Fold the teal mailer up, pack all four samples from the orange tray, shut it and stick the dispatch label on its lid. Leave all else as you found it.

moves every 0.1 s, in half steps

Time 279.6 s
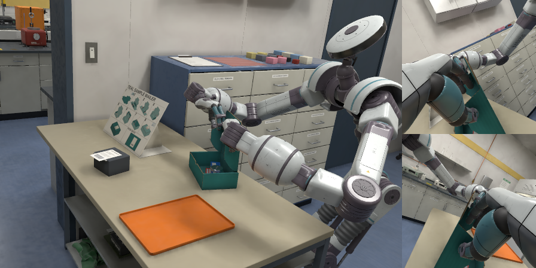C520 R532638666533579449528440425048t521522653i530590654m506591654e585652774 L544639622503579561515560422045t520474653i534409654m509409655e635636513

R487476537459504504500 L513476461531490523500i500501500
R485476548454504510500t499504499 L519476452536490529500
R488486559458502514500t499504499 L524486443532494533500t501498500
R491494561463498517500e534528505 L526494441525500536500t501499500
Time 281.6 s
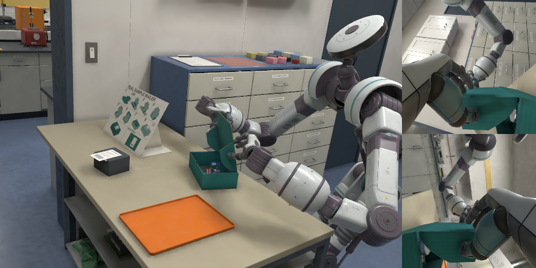C520 R534646669485545412578451462045t521525653i530590654m506591654e609677769 L548646620440544566455550426045t521475653i534410654m509409655e663664521

Rt502500500
hold
R493504495503504496500 L492506501501496494500t501500501
R480512487508510487500 L476514501500490484500
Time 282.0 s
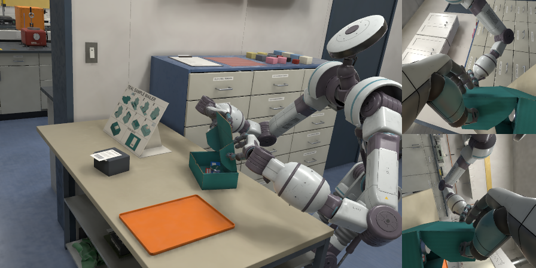C520 R533646668484547413576450459046t522525653i530590654m506591654e609677769 L547647620440546565458551425045t521475653i534410654m509409655e663664521

R467520479513516478500 L458520500500484474500e477480489
R455526476518520470500t501501500 L446524499499480464500
R451526475521522465500e471476506 L444526496498478457500
R451520477524520461500 L446522495498480455500
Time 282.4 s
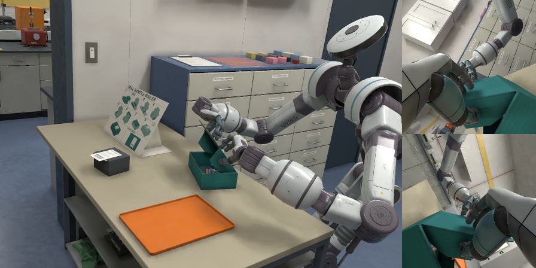C520 R524652664485562423557442442047t523523654i530590654m506591654e604674769 L536653619447563557485559420048t522477654i534410654m509408655e656658518

R455516488523516465500 L457516488500486460500
R463514505518510472500t499504499 L471514478498492469500
R471516522513506478500t499505499m500498500 L484516468499494478500t500496499m500502499
R473514533510504483500t499505499 L493516461499496482500t500498499
